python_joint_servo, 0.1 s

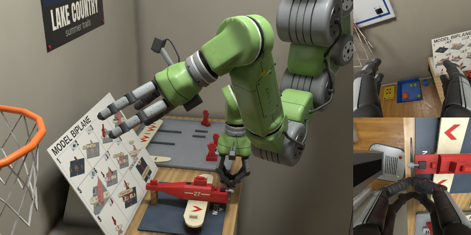R joints -64 -16 50 74 50 -139 102, 260 135 78, 5 -3 -100, 97 23 4, 0, tips 18 -5 146, 18 7 146, -18 5 145, -18 -4 145. L joints 78 -10 61 101 106 -142 101, 339 545 410, 78 21 -58, 8 -97 -24, 126, tips 18 74 147, 18 -74 147, -18 -74 147, -18 74 147. Torso joints 784. Base. Camera -54 1204 715, 38 -85 -37, -91 -40 -2
right.servo_j([-1.112, -0.284, 0.876, 1.293, 0.867, -2.422, 1.785])
right.gripper.move(0.000)
right.move_thumb(0.018, -0.005, 0.146)
right.move_index(0.018, 0.007, 0.146)
right.move_middle(-0.018, 0.005, 0.145)
right.move_ring(-0.018, -0.004, 0.145)
left.servo_j([1.367, -0.183, 1.068, 1.760, 1.846, -2.474, 1.771])
left.gripper.move(0.126)
left.move_thumb(0.018, 0.074, 0.147)
left.move_index(0.018, -0.074, 0.147)
left.move_middle(-0.018, -0.074, 0.147)
left.move_ring(-0.018, 0.074, 0.147)
torso.move(0.784)
base.move(0.000, 0.000, 0.000)

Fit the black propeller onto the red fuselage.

right.servo_j([-1.112, -0.280, 0.865, 1.293, 0.858, -2.409, 1.776])
right.move_thumb(0.018, 0.025, 0.126)
right.move_index(0.019, -0.037, 0.110)
right.move_middle(-0.018, -0.035, 0.113)
right.move_ring(-0.018, 0.037, 0.111)
